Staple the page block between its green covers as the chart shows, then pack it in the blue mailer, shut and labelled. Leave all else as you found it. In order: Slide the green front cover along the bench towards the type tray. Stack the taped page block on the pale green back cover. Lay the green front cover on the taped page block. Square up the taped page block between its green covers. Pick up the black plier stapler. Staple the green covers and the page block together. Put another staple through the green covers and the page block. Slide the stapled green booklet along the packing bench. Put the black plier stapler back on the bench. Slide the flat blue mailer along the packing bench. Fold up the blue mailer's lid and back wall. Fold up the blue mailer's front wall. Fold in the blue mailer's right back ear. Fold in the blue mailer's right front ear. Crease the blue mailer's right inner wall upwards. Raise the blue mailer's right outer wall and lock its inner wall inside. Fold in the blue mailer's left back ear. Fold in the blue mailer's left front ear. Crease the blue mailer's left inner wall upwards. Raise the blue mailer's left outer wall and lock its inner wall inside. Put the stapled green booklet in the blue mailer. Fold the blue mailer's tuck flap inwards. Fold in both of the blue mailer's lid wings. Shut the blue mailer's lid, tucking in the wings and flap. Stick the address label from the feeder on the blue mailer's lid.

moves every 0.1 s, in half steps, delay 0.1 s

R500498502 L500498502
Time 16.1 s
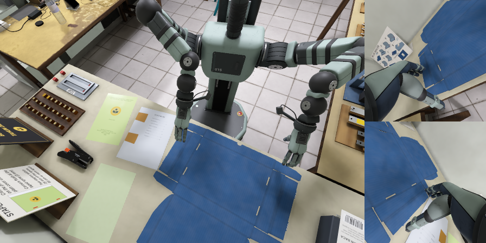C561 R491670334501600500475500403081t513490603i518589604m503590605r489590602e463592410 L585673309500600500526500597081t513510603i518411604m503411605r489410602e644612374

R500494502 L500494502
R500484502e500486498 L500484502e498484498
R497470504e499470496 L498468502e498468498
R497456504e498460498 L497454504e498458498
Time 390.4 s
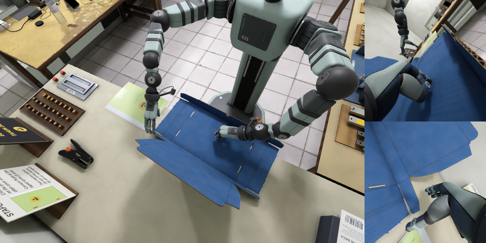C561 R454683348498599486480486403081t512490603i518589604m503590605r490590602e465625448 L529700340465593508591536478000t518463568i514457605m505464563r491466556e598606334

R495572505e504544499
R500562512500498500500
R511530534500490500500
R525496550500482500500
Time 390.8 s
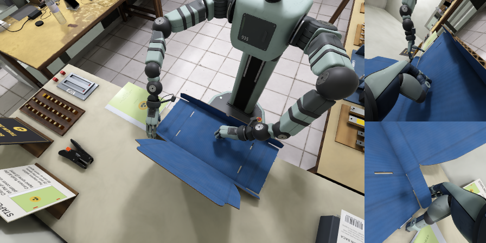C561 R455696351497599486482486403081t512490603i518590604m503590605r490590602e465632449 L529700340465593508591536478000t518463568i514458605m505464563r491466556e598606334

R537478554500474500500
R549470539500468500500
R560470519500464498500 L503536505i498489502
R565476497502464498500
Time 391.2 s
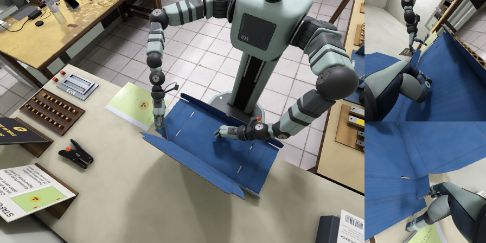C561 R464691360499599486501486401081t512490603i517589604m503590605r490590602e462629457 L529700340465593508591536478000t518463568i514457605m505464563r491466556e598606334

R562486478502468498500e506496473
R556494463500470500500
R547504452500474500500
R536510443500476500500
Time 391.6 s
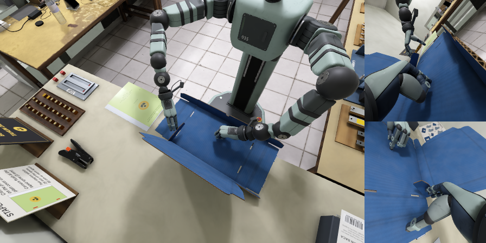C561 R477688354503599486524486404081t512490603i517589604m503590605r490590602e463627452 L529700340465593508591536478000t518463568i514457605m505464563r491466556e598606334

R523516435500476498500
R512516441500478498500
R505512466
hold
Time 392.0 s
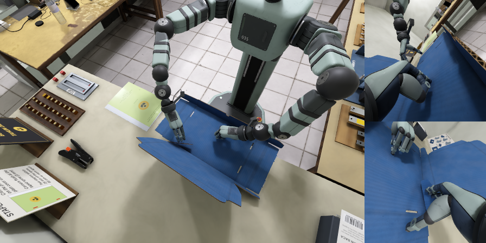C561 R482691342505599487539486409081t512490603i518589604m503590605r490589603e469628437 L529700340465593508591536478000t518463568i514457605m505464563r491466556e598606334

Rr500501499
R495498507500502500500 Li499491501
R491484523500508500500
R485470538500514500500r499501500
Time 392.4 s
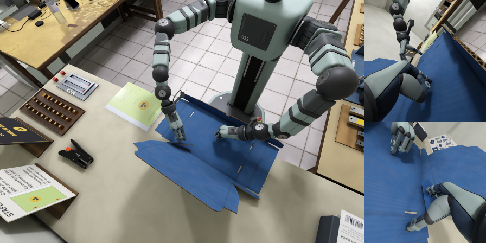C561 R482690344505599487537486408081t512490603i518589604m503590605r490590602e469627438 L529700340465593508591536478000t518463568i514457605m505464563r491466556e598606334

R483464546500516500500
R486470540498514500500e479494550
R491484523500508500500r500499500
R495498507
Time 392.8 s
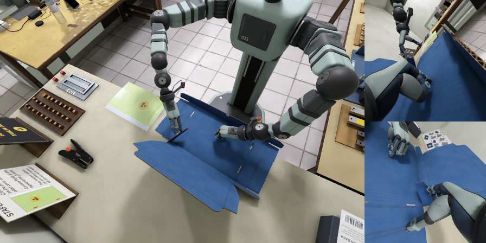C561 R479683352503599486528486405081t512490603i518589604m503590605r489591602e464625448 L529700340465593508591536478000t518463568i514457605m505464563r491466556e598606334

hold
hold
hold
hold
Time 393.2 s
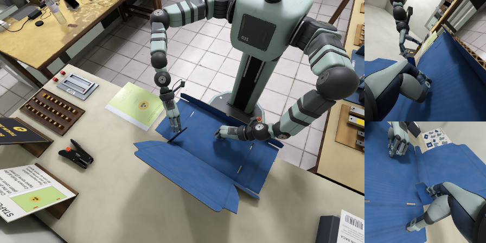C561 R479683352503599487528486405081t512490603i518589604m503590605r489590602e464625448 L529700340465593508591536478000t518463568i514457605m505464563r491466556e598606334

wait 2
R498502502
R495490503500502498500
R490464511500506498500
R486444514500508498500
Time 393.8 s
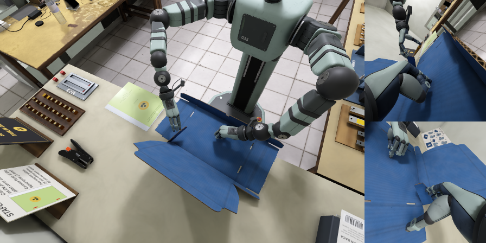C561 R479681353504599487527486405081t512490603i518589604m503590605r489590602e464624449 L529700340465593508591536478000t518463568i514457605m505464563r491466556e598606334

R484440516500508500500
R493456533
R511486568504494501500e488498557
R525512596506486501500
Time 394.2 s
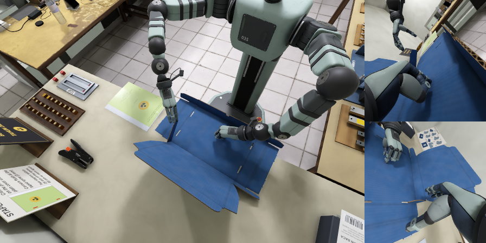C561 R478671362503599488525487404081t512490603i518589604m503590605r489590602e462619458 L529700340465593508591536478000t518463568i514457605m505464563r491466556e598606334

R529522607508484501500
R532522605508482501500
R530520603508482501500
R530520603508484501500 Li499491501
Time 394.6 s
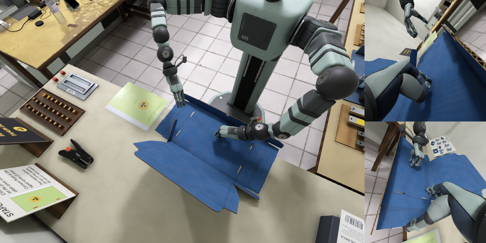C561 R485675385502600493537493407081t512490603i518589604m503590605r489590602e461619476 L529700340465593508591536478000t518463568i514457605m505464563r491466556e598606334

R532520603508484503500
R532520603508482503500e513512581
R530520603508482501500
R524530584508486501500
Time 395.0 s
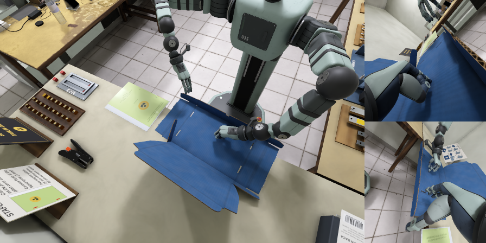C561 R491679405500600497547498412081t512490603i518589604m503590605r489590602e463620489 L529700340465593508591536478000t518463568i514457605m505464563r491466556e598606334

R510550542
R501568510502498498500
R495570495 L501538504
R486554484
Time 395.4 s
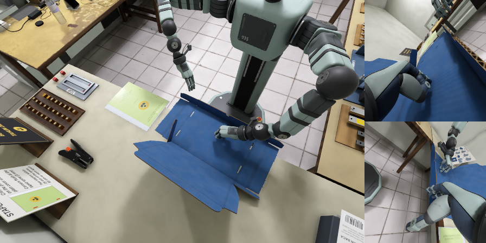C561 R494690413500600500551500414081t512490603i518589604m503590605r489590602e466623497 L529700340465593508591536478000t518463568i514457605m505464563r491466556e598606334

R467522463
R458496440
R467484421
R486484411
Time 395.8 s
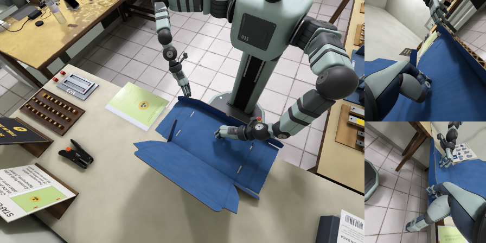C561 R488694404500600500551500414081t512490603i518589604m503590605r489590602e463625490 L529700340465593508591536478000t518463568i514458605m505464563r491466556e598606334

R509486410r500501500e490502414
R527490421e495506421
R542494433e500504429
R554498449e503506438
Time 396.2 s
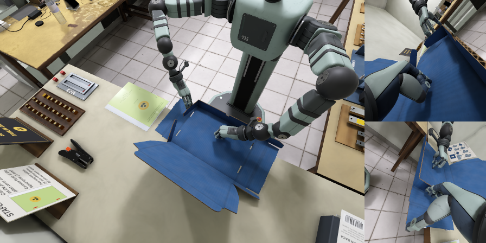C561 R491691386501600500551500414081t512490603i518589604m503590605r489591602e461625472 L529700340465593508591536478000t518463568i514458605m505464563r491466556e598606334

R564502463
R568506479i500502499
R568510493
R554508502
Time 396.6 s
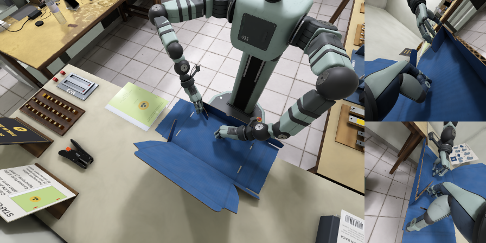C561 R505691380501600500551500414081t512490603i517588604m503590605r489591602e462626460 L529700340465593508591536478000t518463568i514458605m505464563r491466556e597606334

R526504504i501501500 Li499490502
hold
hold
R488498500
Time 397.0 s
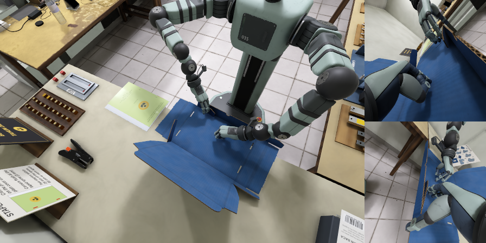C561 R511692380501600500551500414081t512489603i518590604m503590605r489591602e462626457 L529700340465593508591536478000t518463568i514458605m505464563r491466556e597606334

R470486500
R454474500
R448470499i500499500
R453468501
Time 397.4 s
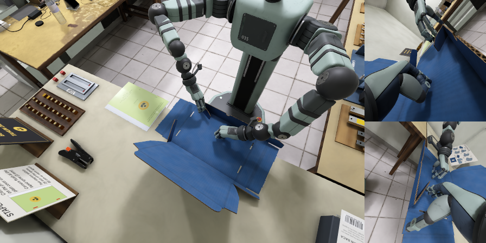C561 R503687380501600500551500414081t512489603i518589604m503590605r489591602e462623461 L529700340465593508591536478000t518463568i514458605m505464563r491466556e598606334

R463456505
R473446506 Li498489502
R477442507e500476516
R481454505e500482512
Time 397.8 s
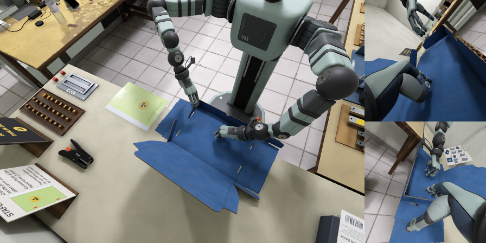C561 R497677381501600500551500414081t512489603i518589604m503590605r489591602e461619464 L529700340465593508591536478000t518463568i514458605m505464563r491466556e598606334

R488476502e499490508
hold
hold
hold
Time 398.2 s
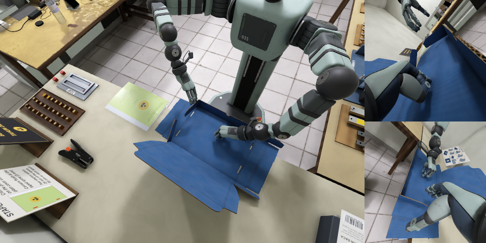C561 R495673382501600500551500414081t512490603i518589604m503590605r489591602e461616466 L529700340465593508591536478000t518463568i514457605m505464563r491466556e598606334

hold
hold
hold
R498502500
hold
hold
hold
hold
hold
hold
hold
hold
hold
Li499490502
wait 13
Li499489502
hold
hold
hold
hold
hold
hold
hold
hold
hold
hold
R495506507488510500500 L503506505
R492510515476522499500 L503474505
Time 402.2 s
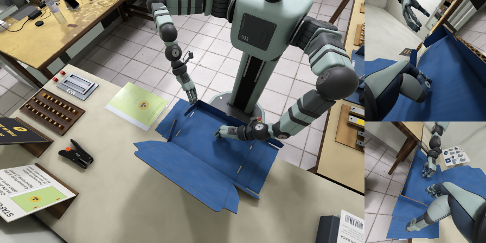C561 R495673382500600499550499414081t512490603i518589604m503590605r489591602e461616466 L529700340466594508591535478000t518463568i514456606m505464563r491466556e598606334

R493508523470526498500 L497440506i499492501
R498506528470524498500 L501420506i500504499
R502508527470524498500 L505416505i501508498
R501510520470526498500 L499426504i501508498
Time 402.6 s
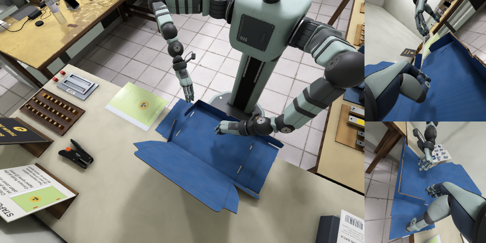C561 R493675386500597475531477408081t512490603i518589604m503590605r489591602e462623485 L529685341468594508592533478000t518463568i514456606m505464563r491466556e601591338

R497512518470526498500 L467452516501502504500
R497512520472524498500 L433478531503504510500
R495512520472524498500 L420490537504506513500
R497512520470524498500 L420490539504506513500
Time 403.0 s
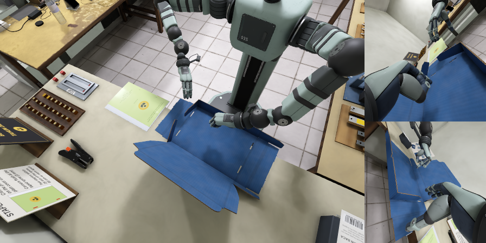C561 R493677389495591458516459410081t512489603i518589604m503590605r489591602e465627496 L519678345464593510590537476000t518463568i514460605m505464563r491466556e598588340

R499512520470526498500 L419488541502504512500
R501510520470526498500 L421488541502504514500
R499510518470524498500 L422490539504504515500
R498510516470524500500 L420490537504504513500
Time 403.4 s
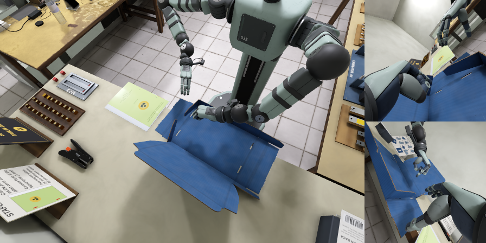C561 R492679393487580441498440420081t512489603i518589604m503590605r489591602e469633502 L501676354456589514585546474000t518463568i514460605m505464563r491466556e588593342

R498512516470526500500 L420490537504504513500
R498512516470526500500 L426496536504504513500
R498510516470526500500e518578472 L456524524
R500512514470526500500e524580475 L489556509499500504500
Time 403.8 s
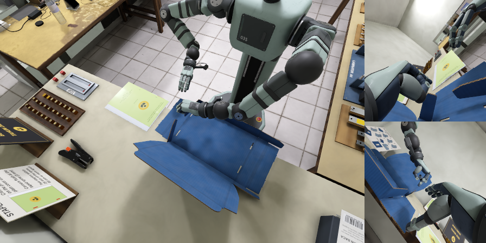C561 R490681396476565428484424436081t512489603i518589604m503590605r489591602e470645498 L484675362449584518580554473000t518463568i514460605m505464563r491466556e577600345

R501518510471518504500e529570482 L504574499
R499524504472510510500e530558488 L507576497
R500528502472506512500e532554490 L504576499
R500528500472504512500e536554491 L504570501
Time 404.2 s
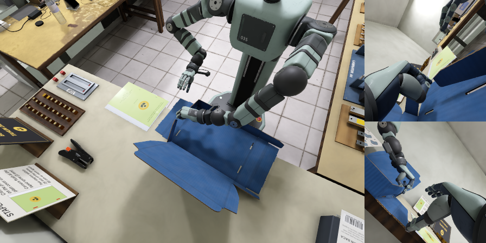C561 R489685398465548420481412456081t512489603i518589604m503590605r489591602e476660495 L484691362449584518579554473000t518463568i514460605m505464563r491466556e573613344

R500530500472504512500e540554491 L504544501
R502530500474506511500e546554490 L504514501
R502528500474506511500e553556493
R498526498474504511500e559554496
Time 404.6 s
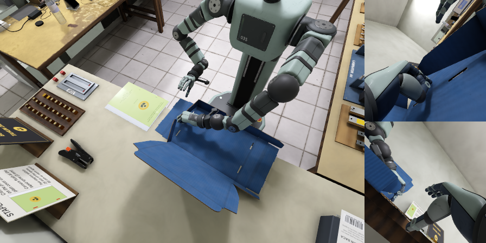C561 R489691398459528413488404475081t512489603i518589604m503590605r489591602e485672493 L484699362448584517579554473000t518463568i514460605m505464563r491466556e572622345

R488516484485502508500e542538492
R478506467e518518486
R474500458e508512483
R475498460500500500500e508512483
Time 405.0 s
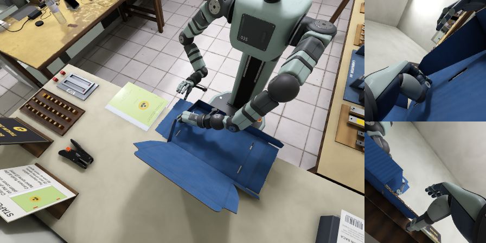C561 R484694392456518412492402484081t512489603i518589604m503590605r489591602e494680491 L484699361449584517579554473000t518463568i514460605m505464563r491466556e572622345

R485498476e506508489
hold
hold
hold
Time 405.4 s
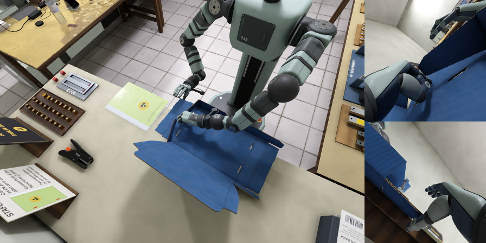C561 R482694389456517412492402484081t512489603i518589604m503590605r489591602e494681490 L484699362449584517579554473000t518463568i514460605m505464563r491466556e572622345

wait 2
R504498501
R506496501 L504498499
R506496501
hold
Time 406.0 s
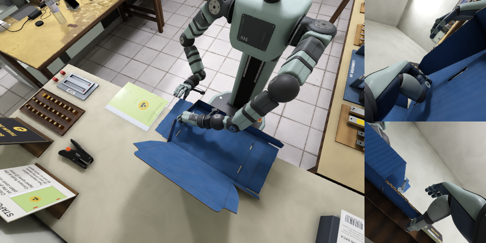C561 R482694389456518412492402484081t512489603i518589604m503590605r489591602e494681490 L485699361449584517579554473000t518463568i514460605m505464563r491466556e572622345

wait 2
L502500500
L502504500
L502508500
L502512500
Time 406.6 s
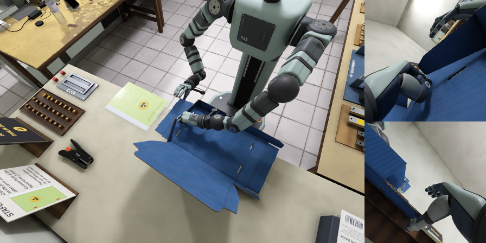C561 R483694389456518412492402484081t512489603i518589604m503590605r489591602e494681490 L485700361449584517579554473000t518463568i514460605m505464563r491466556e572623345

L502512502
L504512503
hold
hold
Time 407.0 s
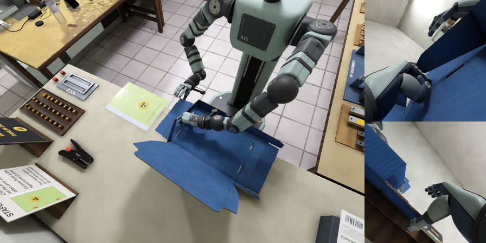C561 R483694389456518412492402484081t512489603i518589604m503590605r489591602e494681490 L485700361448583517579555473000t518463568i514459605m505464563r491466556e572624345

hold
L502512502
L502516502i500502499
L502522502
L502526502
L502530502
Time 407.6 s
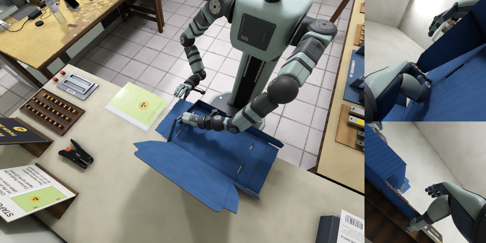C561 R483694389456518412493402484081t512489603i518589604m503590605r489591602e494681490 L485700361447583518578556473000t518463568i514458605m505464563r491466556e572625345

L502532502
R498500500 Li501503499
L500532502i501504499
hold
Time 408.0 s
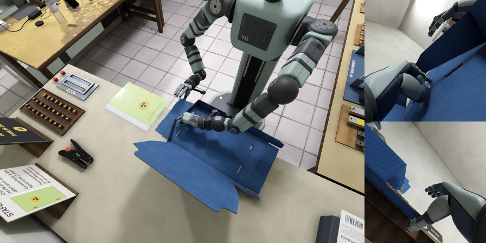C561 R483693389456517412493402484081t512489603i518589604m503590605r489591602e494681490 L485700361446582518578557473000t518463568i514457605m505464563r491466556e572626345

hold
Li500505498
L499536504
Li501505498
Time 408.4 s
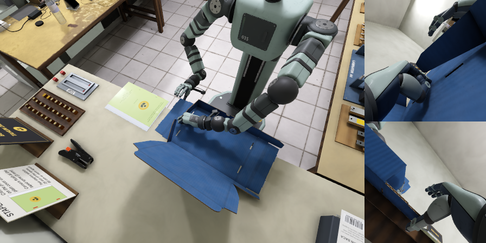C561 R483693389456517412493402484081t512489603i518589604m503590605r489591602e494681490 L485700361446582518578557473000t518463568i514459605m505464563r491466556e572626345

L502536502i501505498
hold
hold
R496482501 Li501506498
R493464503500500498500e485484518
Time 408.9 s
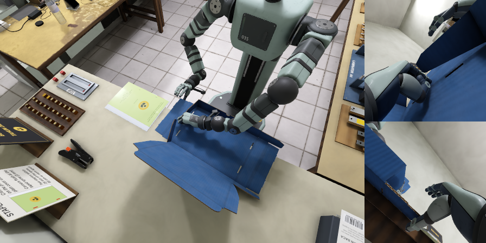C561 R483693389456517412493402484081t512489603i518589604m503590605r489591602e494681490 L485700361446582518578557473000t518463568i514458605m505464563r491466556e572626345

R494466497507492497500e475474523
R497472492513484494500t500502501 Li501507497
R498476488515480492500
R500478486515480492500t501507502 L502536502i501508497
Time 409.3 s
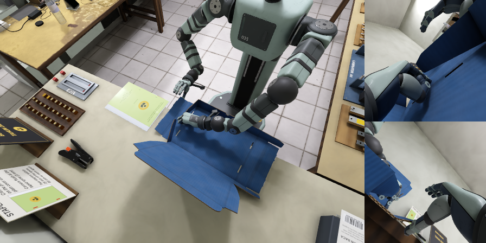C561 R483687389464525410491403477081t512483601i518589604m503590605r489591602e489676494 L484700361446582518578557473000t518463568i514458605m505464563r491466556e572626345

R502480484517478494500t501511504
R506480483517476496500t501513504
R509482481517476496500t501511504
R509482481517476496500t502512504 Li502509497
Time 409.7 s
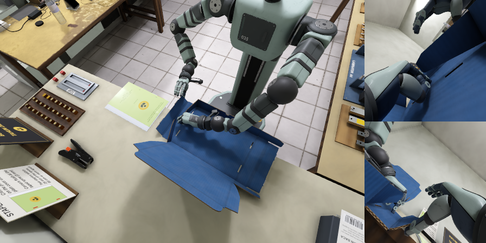C561 R485684386480537409492407463081t512485601i518589604m503590605r489591602e481666497 L484700361446582518578557473000t518463568i514458605m505464563r491466556e572626345

R509486481517476496500t502513504
R509490481514478498500t503514504
R511494481514480498500 Li501509496
R515494480514480498500t504511503 L505538505
